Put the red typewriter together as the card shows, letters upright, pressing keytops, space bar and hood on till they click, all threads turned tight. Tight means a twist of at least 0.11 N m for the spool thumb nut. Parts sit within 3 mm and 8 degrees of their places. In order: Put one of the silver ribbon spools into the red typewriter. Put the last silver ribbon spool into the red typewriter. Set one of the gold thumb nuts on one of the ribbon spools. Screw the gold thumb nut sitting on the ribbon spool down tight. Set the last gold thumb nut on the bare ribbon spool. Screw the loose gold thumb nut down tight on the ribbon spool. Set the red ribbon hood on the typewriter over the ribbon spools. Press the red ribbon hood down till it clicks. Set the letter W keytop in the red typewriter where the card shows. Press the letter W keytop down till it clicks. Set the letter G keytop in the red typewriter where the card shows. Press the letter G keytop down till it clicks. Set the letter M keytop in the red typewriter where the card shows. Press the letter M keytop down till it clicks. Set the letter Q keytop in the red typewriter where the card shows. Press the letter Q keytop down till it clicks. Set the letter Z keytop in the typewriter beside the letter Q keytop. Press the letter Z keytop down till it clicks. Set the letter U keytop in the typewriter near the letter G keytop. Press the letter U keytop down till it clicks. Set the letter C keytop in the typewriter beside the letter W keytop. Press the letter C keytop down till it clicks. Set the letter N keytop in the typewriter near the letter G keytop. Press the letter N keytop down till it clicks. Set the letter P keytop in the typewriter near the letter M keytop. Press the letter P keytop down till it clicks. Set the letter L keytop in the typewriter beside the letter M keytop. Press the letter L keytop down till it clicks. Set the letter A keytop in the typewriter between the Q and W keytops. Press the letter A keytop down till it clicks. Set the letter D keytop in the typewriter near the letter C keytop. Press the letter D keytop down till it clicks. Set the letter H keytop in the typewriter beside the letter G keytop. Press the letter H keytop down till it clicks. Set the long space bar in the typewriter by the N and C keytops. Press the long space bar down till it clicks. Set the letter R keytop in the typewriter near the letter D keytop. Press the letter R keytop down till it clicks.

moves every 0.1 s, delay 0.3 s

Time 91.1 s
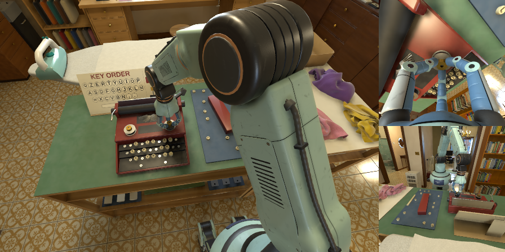C556 R478646352500600500521500402016t500484646i514508646m486509646e519531296 E492556

R501499500500553500500m516490490
R501499500500555500500
R500499500500555500500
R500499500500554500500
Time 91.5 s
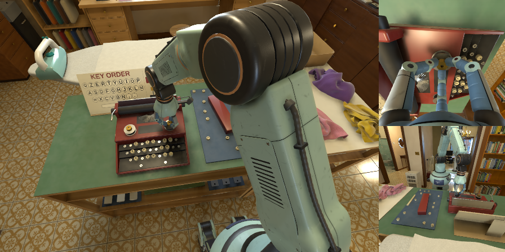C556 R478646352500600500451500413015t500484645i514507646m487508645e519531296 E492556

R500499500500554500500
R500499500500554500500
R500499499500554500500
R500499499500554500500
